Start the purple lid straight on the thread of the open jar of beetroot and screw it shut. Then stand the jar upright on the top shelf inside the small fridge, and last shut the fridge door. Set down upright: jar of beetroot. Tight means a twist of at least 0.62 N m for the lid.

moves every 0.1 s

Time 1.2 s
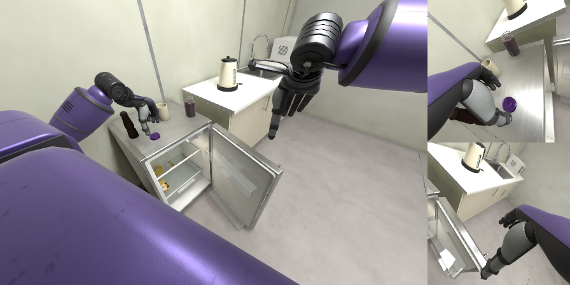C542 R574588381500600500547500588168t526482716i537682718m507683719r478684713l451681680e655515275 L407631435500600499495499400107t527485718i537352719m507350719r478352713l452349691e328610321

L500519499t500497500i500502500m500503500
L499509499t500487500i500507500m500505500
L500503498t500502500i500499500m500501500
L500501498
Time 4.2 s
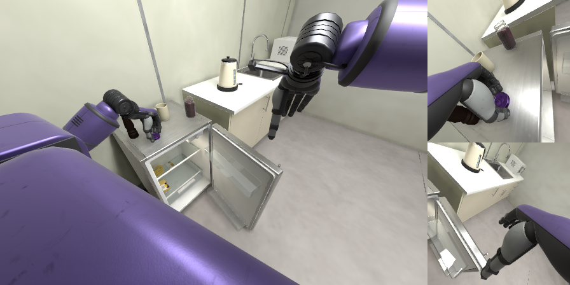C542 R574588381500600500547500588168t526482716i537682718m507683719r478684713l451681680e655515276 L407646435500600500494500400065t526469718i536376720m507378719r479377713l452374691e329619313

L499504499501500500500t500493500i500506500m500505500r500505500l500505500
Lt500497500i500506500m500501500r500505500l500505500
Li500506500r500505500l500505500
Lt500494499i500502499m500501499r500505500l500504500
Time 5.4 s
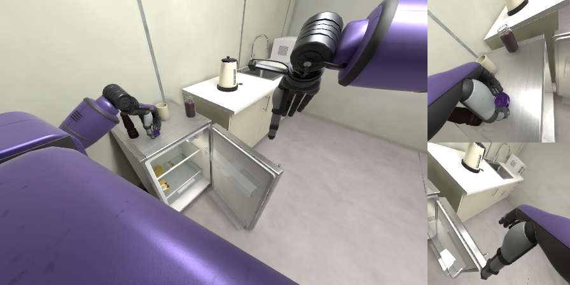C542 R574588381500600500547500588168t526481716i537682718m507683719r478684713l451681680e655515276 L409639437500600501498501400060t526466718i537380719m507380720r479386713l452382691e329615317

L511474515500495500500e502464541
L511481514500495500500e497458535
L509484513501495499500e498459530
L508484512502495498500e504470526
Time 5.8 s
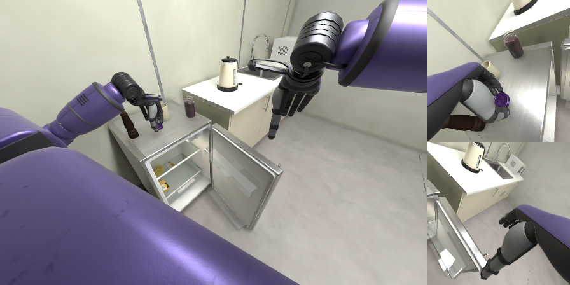C542 R574588381500600500547500588168t526482716i537682718m507683719r478684713l451681680e655515275 L414631443498600499506499400060t526466718i537380719m507380720r479386713l452382691e328599331

L508484512502495498500e509481525
L509484512502495498500e514489526
L509485513502496498500e519499526
L510485513502496498500e525509526
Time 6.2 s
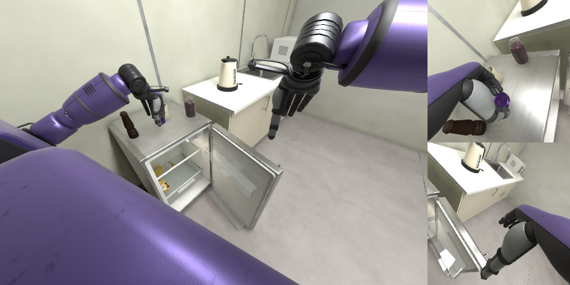C542 R574588381500600500547500588168t526482716i537682718m507683719r478684713l451681680e655515275 L418624449499600499514499401060t526466718i537380719m507380720r479386713l452382691e330590339

L510485512502496499500
L511483513502495499500
L512482515501494499500
L513480518501494499500
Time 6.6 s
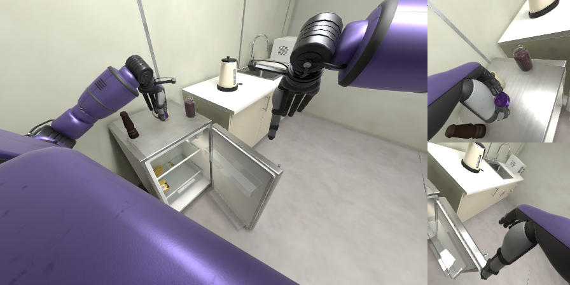C542 R574588381500600500547500588168t526482716i537682718m507683719r478684713l451681680e655515275 L423617456499600499523500403060t526466718i537380719m507380720r479386713l452382691e341594350

L515479519501494499500
L517477520502493499500
L518475522502492500500
L520475525502491500500
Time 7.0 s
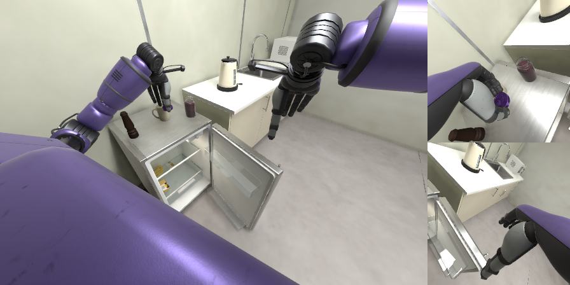C542 R574588381500600500547500588168t526482716i537682718m507683719r478684713l451681680e655515275 L430607466500600499535499406060t526466718i537380719m507380720r479386713l452382691e358595363

L523476530502489500500
L526479534502487500500
L530486538502484500500
L533495541503483501500
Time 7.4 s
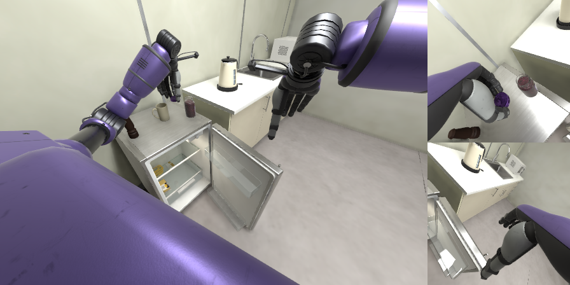C542 R574588381500600500547500588168t526482716i537682718m507683719r478684713l451681680e655515275 L442600482501600497555497416060t526466718i537380719m507380720r479386713l452382691e383590378

L533501542504482501500e573484526
L532503541505482501500e570481521
L527502535505485501500e564481515
L522502529506488501500e556483510
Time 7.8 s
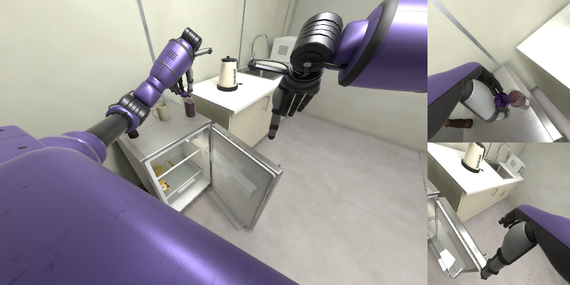C542 R574588381500600500547500588168t526482716i537682718m507683719r478684713l451681680e654515275 L455600498500600495574497433060t526466718i537380719m507380720r479386713l452382691e411579387

L514502520506492501500
L508503511506495500500
L503503504
L500502501504500500500
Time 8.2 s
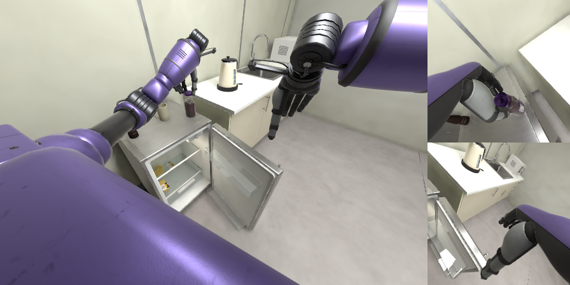C542 R574588381500600500547500588168t526482716i537682718m507683719r478684713l451681680e655515275 L459601504499600499579500438060t526466718i537380719m507380720r479386713l452382691e421575389

L499501500502500500500
hold
hold
L499500498
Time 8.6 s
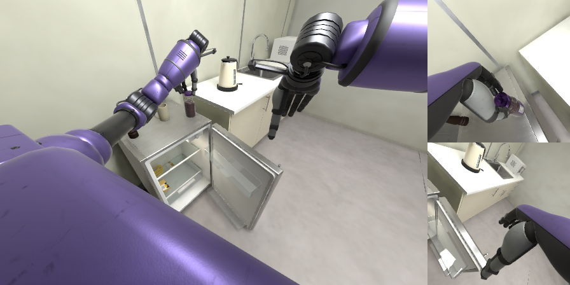C542 R574588381500600500547500588168t526482716i537682718m507683719r478684713l451681680e655515275 L459601504499600500579501438060t526466718i537380719m507380720r479386713l452382691e421576388

hold
hold
L498505500501500500500
L497510501
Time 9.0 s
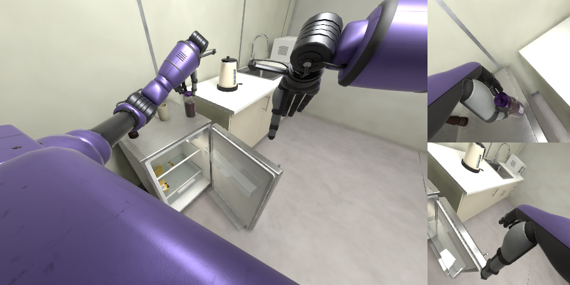C542 R574588381500600500547500588168t526482716i537682718m507683719r478684713l451681680e654515275 L458603505499600501579502438060t526466718i537380719m507380720r479386713l452382691e420577388

L497513501
L498511500501500500500
L499508499
L500506498
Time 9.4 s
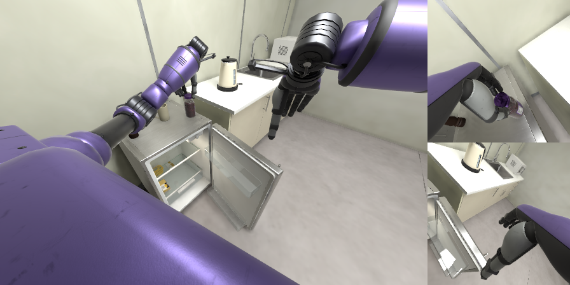C542 R574588381500600500547500588168t526482716i537682718m507683719r478684713l451681680e655515275 L457607505499600502579502438060t526466718i537380719m507380720r479386713l452382691e419580388

L500503499
L500501500
L499499499
L498499498
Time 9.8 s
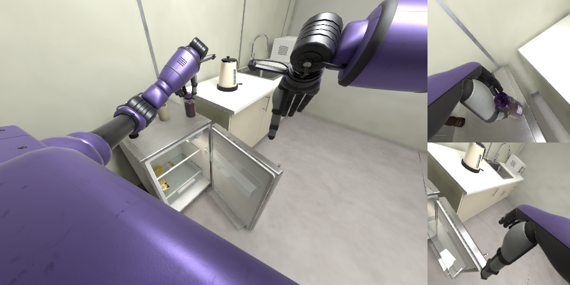C542 R574588381500600500547500588168t526482716i537682718m507683719r478684713l451681680e654515275 L457608505499600502579502438060t526466718i537380719m507380720r479386713l452382691e419581387

L498499497500500500500
L499500497
L501500498
L501500498
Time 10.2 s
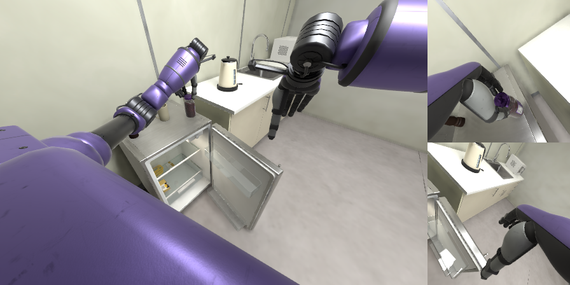C542 R574588381500600500547500588168t526482716i537682718m507683719r478684713l451681680e655515275 L458609505499600502579502438060t526466718i537380719m507380720r479386713l452382691e419581387

L500502499
L499504499
L499504499
hold
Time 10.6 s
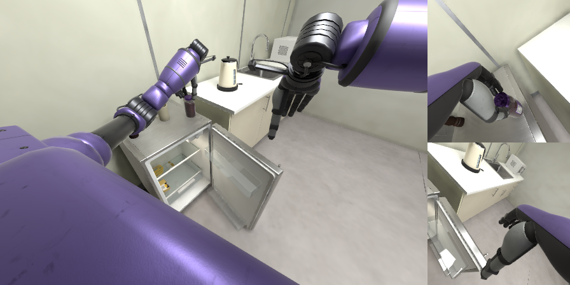C542 R574588381500600500547500588168t526482716i537682718m507683719r478684713l451681680e655515275 L458610505499600502579502438060t526466718i537380719m507380720r479386713l452382691e419582387

hold
hold
L500500498500506500500t501493499i500504499m500504498
L500500498500513500500t502489499i500505499
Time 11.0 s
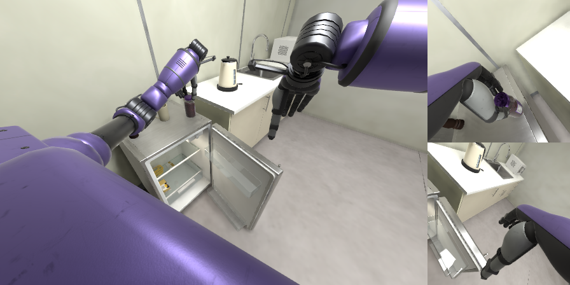C542 R574588381500600500547500588168t526482716i537682718m507683719r478684713l451681680e654515275 L458610505498600501575502434060t527466718i537380719m507380719r479386713l452382691e418582387

L500501499500521500500i500506499m500505498
L499500499500527500500t501489499e474508495
L500500498500532499500
L499500498500535498500
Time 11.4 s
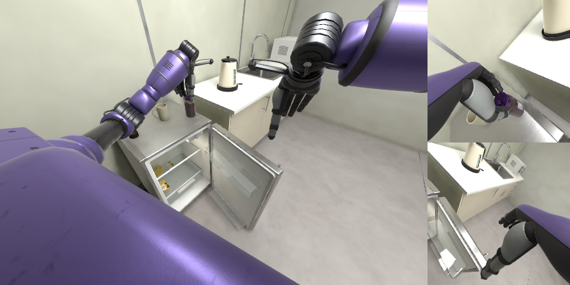C542 R574588381500600500547500588168t526482716i537682718m507683719r478684713l451681680e655515275 L458610505497600501540502409059t527465718i537380720m507380719r479386713l452382691e404586384

L499500498500537498500
L499500497501537498500
L499500497501536497500
L499500497500535497500t499490499
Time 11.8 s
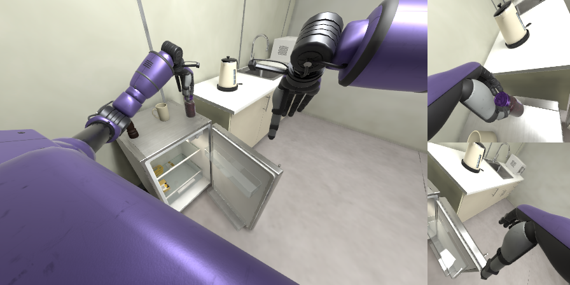C542 R574588381500600500547500588168t526482716i537682718m507683719r478684713l451681680e655515275 L459610504498600501485501401059t528465718i537380720m507380719r479386713l452382691e388588380

L499500497500534497500e493496499
L499500497501534497500
L498500497501531497500
L498500498501528498500
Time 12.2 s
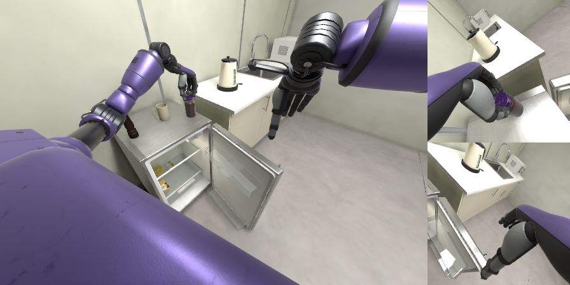C542 R574588381500600500547500588168t526482716i537682718m507683719r478684713l451681680e655515275 L459610504500600501438501421059t527465718i537380720m507380719r479386713l452382691e384585379

L498500498501522498500
L499500498501516498500
L499500498501508499500
hold
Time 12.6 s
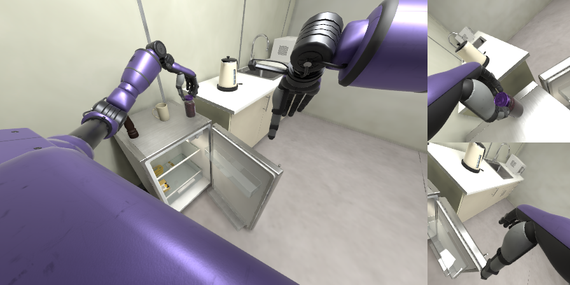C542 R574588381500600500547500588168t526482716i537682718m507683719r478684713l451681680e655515275 L459610503502600501423502437059t527465718i537380720m507380719r479386713l452382691e387583381

hold
L499499499t500491499i499505499m501504499
L499498499t500497500i500502500m500501500
L499493499t500501500i500499500m500499500r500499500l500499500
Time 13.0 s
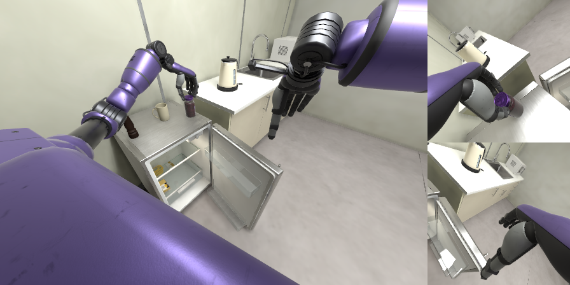C542 R574588381500600500547500588168t526482716i537682718m507683719r478684713l451681680e655515275 L459610503501600501423502436061t526466718i537379720m507379719r479386713l452382691e386583381

L499486499500499499500t500502500i500498500m500498500r500498500l500498500
L498478497501497497500t500503500i500497500m500497500r500496500l500496500
L498476494502495495500t500505500i500492500m500492500r500491500l500491500
L496485492503491492500t500510500i500485500m500485500r500478500l500478500
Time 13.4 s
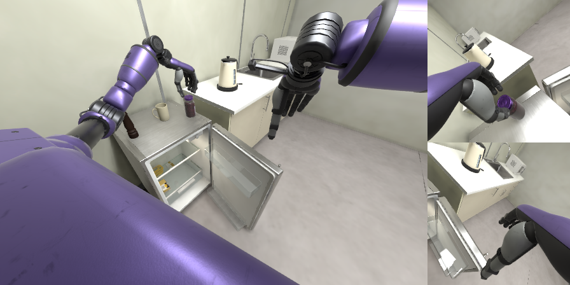C542 R574588381500600500547500588168t526481716i537682718m507683719r478684713l451681680e654515275 L459602502506600504427507432072t526471718i537373720m507373719r479378713l452374691e384582380

L495496491504488490500t500516500i500479500m500479500r500476500l500475500
L493503489504486488500t500521500i500476500m500477500r500473500l500474499
L494504489503486488500t500513499m500484499r500481500
L494502488502487488500
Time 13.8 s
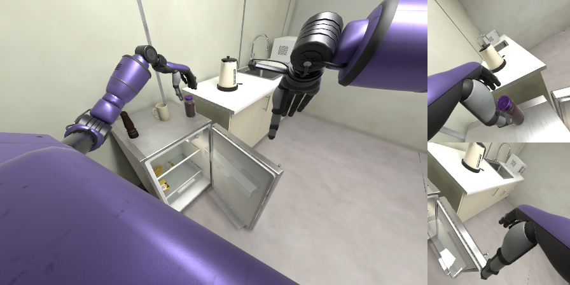C542 R574588381500600500547500588168t526482716i537682718m507683719r478684713l451681680e655515275 L458601499521597515446524419118t526491718i537346720m507347719r478346713l452343690e369593370

L495502488502487488500m500497500l500498500
L494504489502487488500l501500500e486520482
L494505489502487489500l500499500
L494504489502487489500
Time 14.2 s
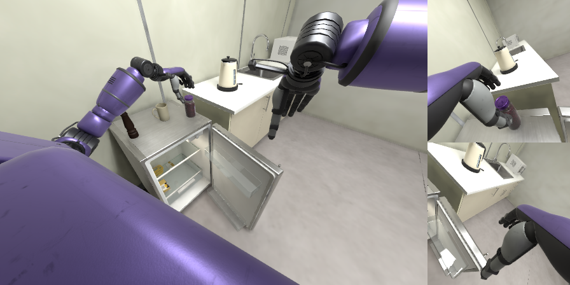C542 R574588381500600500547500588168t526482716i537682718m507683719r478684713l451681680e655515275 L457602495534590527470537412120t526491717i537346720m507345719r478344713l452341690e357602358

L496504488502487489500
L496504489502488489500
L496505489502488490500
L497505489502487490500
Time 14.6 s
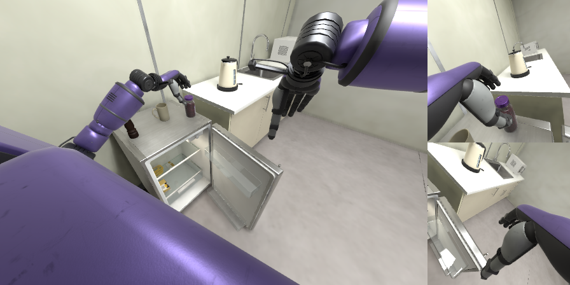C542 R574588381500600500547500588168t526482716i537682718m507683719r478684713l451681680e655515275 L456602491542581541497546412120t526491717i537346720m507345719r478344713l452341690e352614347

L499505488502487490500
L500505489502487490500
L499505489502487490500
L500505489502487490500
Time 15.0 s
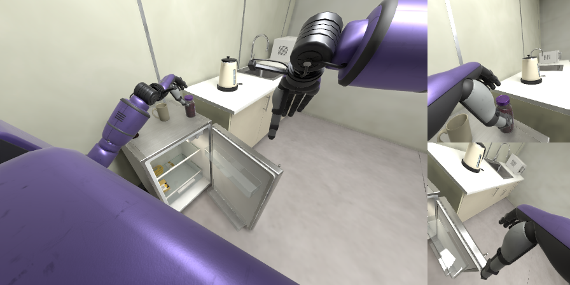C542 R574588381500600500547500588168t526482716i537682718m507683719r478684713l451681680e655515275 L455603488546570555524550417120t526491717i537346720m507345719r478344713l452341690e361632338

L500504489503487490500
L500505490503487490500
L501508492503487490500
L501511494503487490500
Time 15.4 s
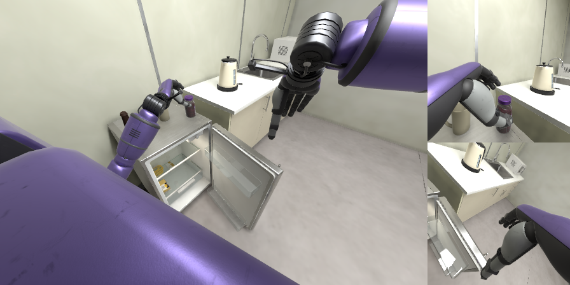C542 R574588381500600500547500588168t526482716i537682718m507683719r478684713l451681680e655515275 L455604485544559568548549427120t526491717i537346720m507345719r478344713l452341690e378650329

L502515496503486490500
L503517498503486489500
L504518499504486489500
L503518500504485489500
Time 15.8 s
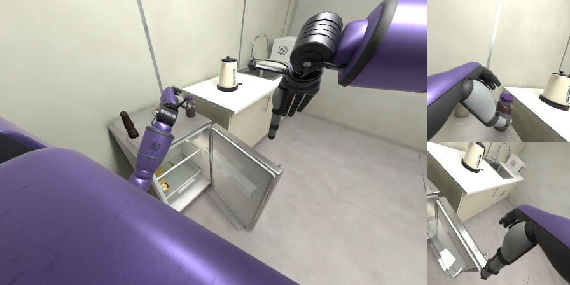C542 R574588381500600500547500588168t526482716i537682718m507683719r478684713l451681680e655515275 L455610485538547580569543442120t526491717i537346720m507345719r478344713l452341690e403664319

L503518499504485489500e566514486
L504518499504485489500e547507492
L504518500504485489500e530501500
L504518501503486489500e520497508
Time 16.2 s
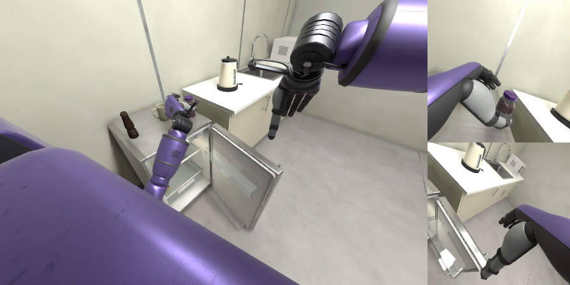C542 R574588381500600500547500588168t526482716i537682718m507683719r478684713l451681680e655515275 L455617486526536590587532462120t526491717i537346720m507345719r478344713l452341690e421669312

L504517501503487489500e514495513
L504517500503487489500e515494516
L503516500503487489500e517492518
L503513501502489491500e513491520
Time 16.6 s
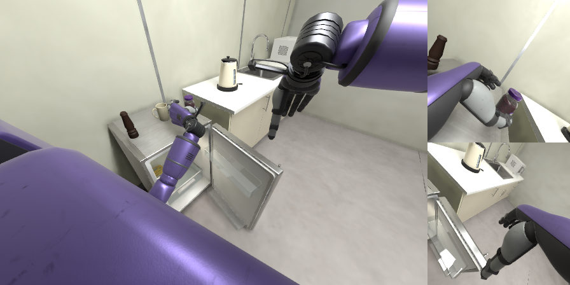C542 R574588381500600500547500588168t526482716i537682718m507683719r478684713l451681680e655515275 L455623486512526596597519483120t526491717i537346720m507345719r478344713l452341690e427668315

L503510501502491492500e507490521
L502507500501494495500e503491519
L501504500500497497500e500492516
Le496493514
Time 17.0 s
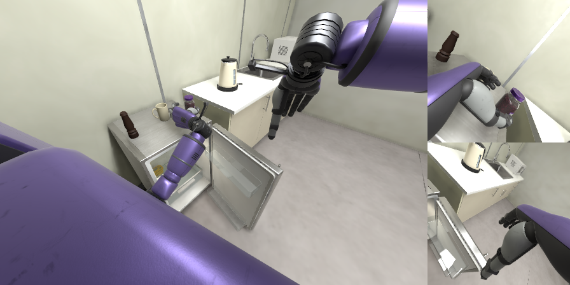C542 R574588381500600500547500588168t526482716i537682718m507683719r478684713l451681680e655515275 L455626487504523597599512493120t526491717i537346720m507345719r478344713l452341690e427665320

L499501500e494494513
Le497495510
L499499499499501500500
hold
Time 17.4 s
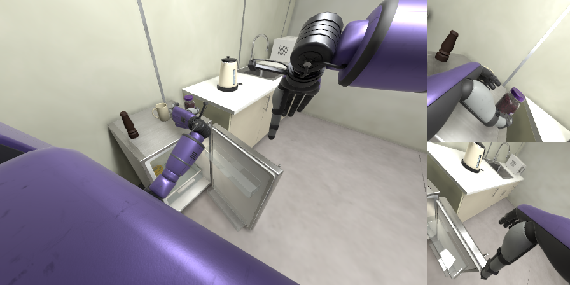C542 R574588381500600500547500588168t526482716i537682718m507683719r478684713l451681680e655515275 L455626487505524597599512492120t526491717i537346720m507345719r478344713l452341690e425665322

L500499498
L500500499t500495500i500502499m500504500r500504500l500506501
L500501504t500494500i500503499m500505500r500505500l500507501
L501502508t500494500i500504500m500505500r500505500l500506500
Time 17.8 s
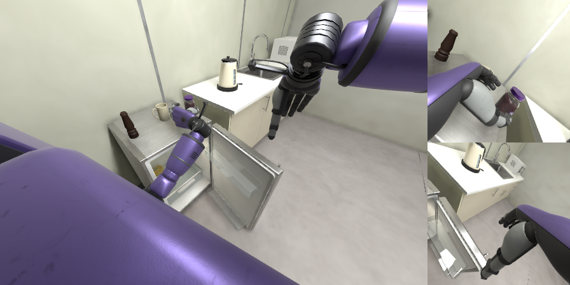C542 R574588381500600500547500588168t526482716i537682718m507683719r478684713l451681680e655515275 L456626488506524597599512491112t526486717i537348719m507349719r478348713l452348691e425664322

L501503514t500495500i500506500m500505500r500505500l500504500
L502504517t500495500i500506500m500505500r500505500l500505500
L502503518t500495500i500505500m500505500r500505500l500505500
L501503516499500500500t500496500i500506500m500505500r500505500l500504500e509489519
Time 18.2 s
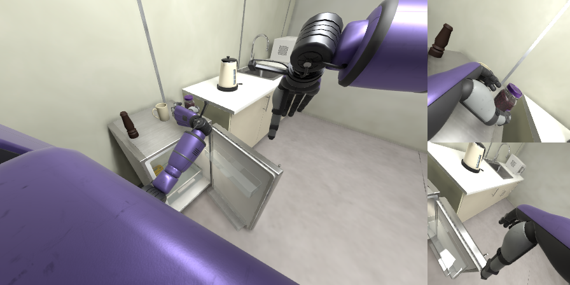C542 R574588381500600500547500588168t526482716i537682718m507683719r478684713l451681680e655515275 L456629496505524597599512492099t527480717i537355719m507355719r479355713l452355691e427662326

L501501515t500496500i500505500m500505500r500505500l500504500e508489519
L500500514t500496500i500505500m500505500r500505500l500504500e508489517
L500500511t500496500i500505500m500505500r500505500l500504500
L500498508t500496500i500505500m500505500r500505500l500504500
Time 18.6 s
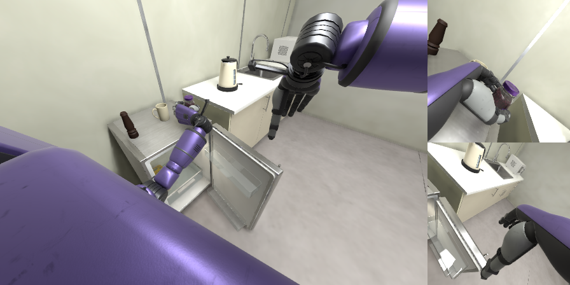C542 R574588381500600500547500588168t526482716i537682718m507683719r478684713l451681680e655515275 L457629502505524597599512492087t527476717i537362719m507362719r479361713l452360691e428659331

L500498503t500496500i500505500m500505500r500505500l500504500
Lt500496500i500505500m500505500r499505500l500504500
Lt500496500i500505500m500505500r499505500l500505500
Lt500501500i500505500m500505500r500505500l500505500
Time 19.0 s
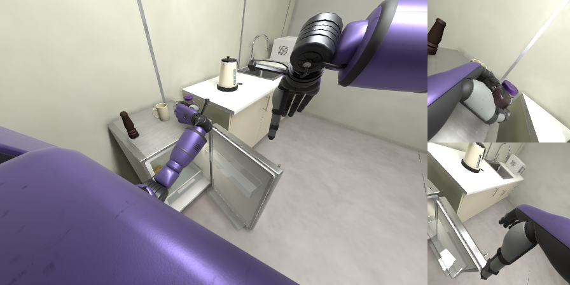C542 R574588381500600500547500588168t526482716i537682718m507683719r478684713l451681680e655515275 L457629503505525597599512492077t526472717i537369719m507369719r478368713l452366691e429659332

Lt500501500i500504500m500505500r500505500l500505500
Li500499500m500505500r500505500l500505500
Li500499500m500505500r500505500l500505500
Lt500493500i500503500m500501500r500504500l500503500
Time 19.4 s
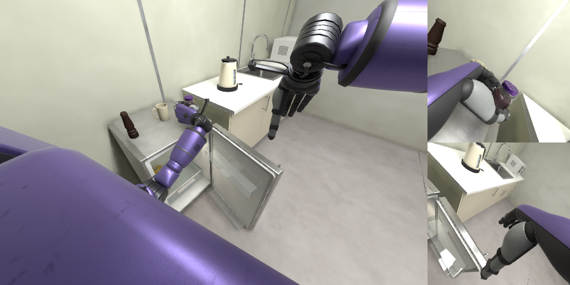C542 R574588381500600500547500588168t526482716i537682718m507683719r478684713l451681680e655515275 L457629503505525597599512492076t526473718i537369719m507373720r478374713l452372691e429659332

Lt501479497i500511498m500505498
Lt502466494i499517497m500508497
Rt500504501i500496501m500496500r500496500l500497502 L499498499t502463493i499519497m500510497
R499498499500499500500t500511501i500488501m500488500r500488500l500491505 L499492499t502463493i499521496m501513497r500502500l500502500
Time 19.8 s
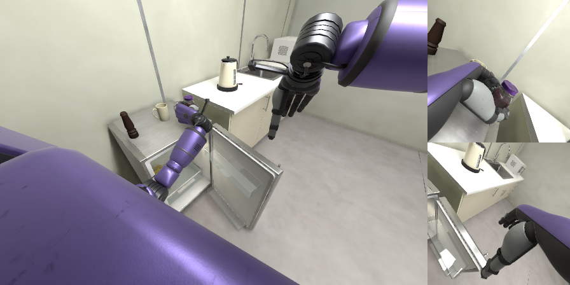C542 R574588381500600500547500588168t526485717i537679719m507680719r478681713l451679681e655515275 L457629503505525597599512492071t526469717i536371719m507372719r478376713l452373691e429659332

R499498499500498500500t500512501i500486501m500488500r500488500 L499485498i500522496r500503500
R498498499500497500500t500513500i500489500m500488500r500488500l501493504 L502474495500502500500t504463493r501506499
R498497498501496500500t500512500i500490500m500488500r500488500l501491504 L507468489500504500500
R498496498501495500500t500512500i500490500m500488500r500488500l501490504 L517472477500508500500e496502498
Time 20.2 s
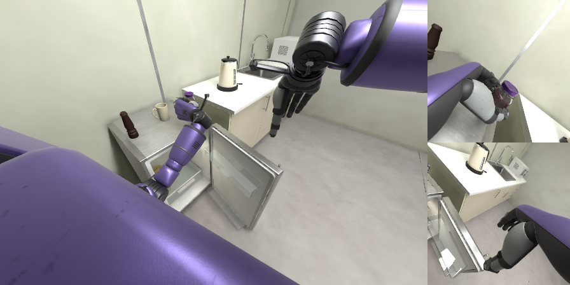C542 R573587381500600500542500591133t526502718i537661720m507662719r478663713l452666688e655515275 L459620500510526596598512487071t524469717i537372719m507373720r478377713l452374691e429659332

R498496498501494500500t500513500i500490500m500488500r500488500l500489504 L526484466501512500500e488509487
R498496499500493500500t500512500i500490500m500488500r500488500l500488503 L531492461502514500500t506462492e484512480
R498495500500493501500t500511500i500490500m500488500r500488500l499488500 L532494462502515500500e483511479
R498495500501492501500t500510500i500490500m500488500r500488500 L532493462502515500500e482509482
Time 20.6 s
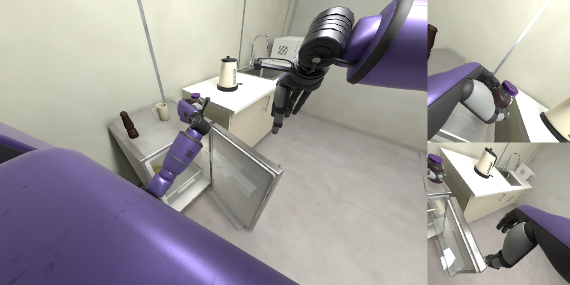C542 R573586382500600499532501595103t526518718i537648720m507647719r478647713l453645693e658516273 L474617484529526592594511467071t525469717i537372719m507373720r478377713l452374691e421664323

R497496499501491501500t500508500i500490500m500495500r500495500l499497498 L533493462501516500500e481507484
R497495499501491500500t500503500i500496500m500495500r500496500 L533493462501516500500e481505486
R497494500501491500500t500498500i500500499m500499500 L532493462501516500500e481503489
R497495500501491501500t500507500i500496500m500496500 L531494462501516500500e480502491
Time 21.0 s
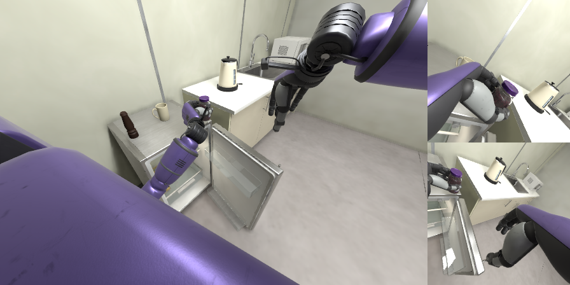C542 R571584383501600500518500598093t526522718i537642719m507641719r478641713l452645691e660517271 L490616467549526583584512447071t526469717i537372719m507373720r478377713l452374691e412667315

R498495500501491501500t500502500i500498500m500499500 L533493462501516499500e480500493
R498495500501491501500t500509500i500495500m500497500 L533493463501516499500e480498497
R497494500501491501500t500498500i500501500m500501500 L533493463501516500500e480497499
R497495500501491501500m500501500 L532494463500516500500e480495502
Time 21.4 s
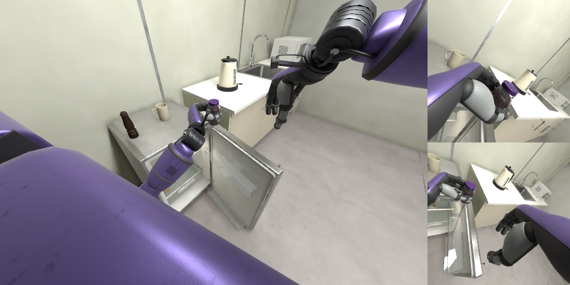C542 R571583383500600500503500600086t527527718i537638719m507639719r478641713l452645691e663519270 L505614451566525570570512430071t526469717i537372719m507373720r478377713l452374691e402668310

R498495500501491500500m500501500 L533493463500517500500e480494505
R498495499500491500500 L534494463500517500500e481493507
R497495500500491501500 L533494463500516500500e482492510
R496494500501491501500 L533493463501516499500t506462492r500505499e482490512
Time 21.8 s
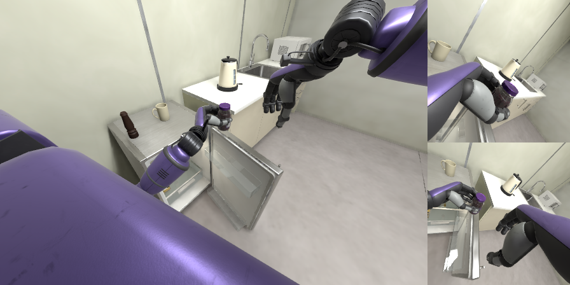C542 R570581384501600500488500599089t526524718i537640720m507640719r478641713l452645691e665521269 L521612434580525554553512416071t526470717i537372719m507373720r478378713l452374691e394666310

R497495500501491501500 L534494464501517499500e484489515
R497495500501491501500 L534494464500517500500e486488518
R497495500501491501500 L533493464500517500500e488487521
R497495500500491501500 L534493464500517500500e489486523
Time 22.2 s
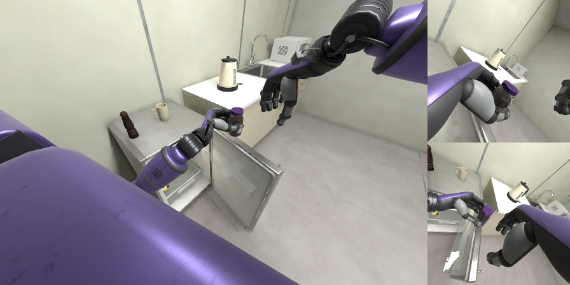C542 R569579385500600500474500597089t526524718i537640720m507640719r478641713l452645691e666523268 L537610418591525534532512406071t527470718i537372719m507373719r478378713l452374691e388662314

R498495499500491500500 L534493464500517500500e492485525
R498495500501492500500 L534493464500516500500e494484527
R497496500501493501500 L534494464500516499500e496484529
R497496499501494501500 L534494465500516499500
